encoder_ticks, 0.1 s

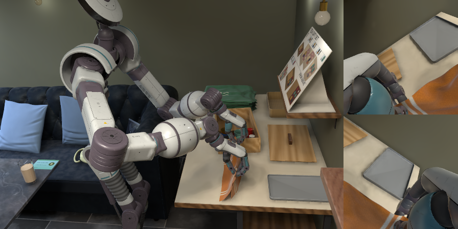R joints 71 62 -83 115 35 -60 67, 639 -270 126, 0 -1 -100, 100 0 0, 0, tips 22 52 151, 29 71 154, 6 69 152. L joints 35 12 -38 110 2 -93 40, 635 -16 125, -1 -1 -100, -100 0 1, 0, tips 22 -52 151, 30 -72 153, 6 -72 153. Torso joints 556. Base. Camera 677 -1515 1025, -21 87 -44, 98 18 -9
2857,2753,1099,3351,2447,1368,2807,0,22,52,151,29,71,154,6,69,152,2448,2186,1612,3296,2075,988,2508,0,22,-52,151,30,-72,153,6,-72,153,556,0,0,2048

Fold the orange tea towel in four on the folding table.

2885,2734,1107,3313,2488,1366,2770,0,24,65,146,29,59,150,6,66,151,2505,2198,1600,3258,2117,992,2521,0,24,-65,146,29,-61,149,7,-69,152,555,0,0,2048
